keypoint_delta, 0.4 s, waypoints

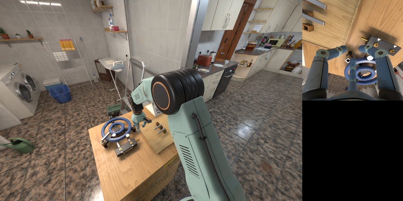R -81 583 469, 2 100 1, -89 3 -45, 35, tips 0 -25 146, 22 13 147, -21 13 146. Base. Camera 713, 0 59 81, 100 0 0

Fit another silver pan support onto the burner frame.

R627503530482502520512500471i500500500m500499500 B500500500
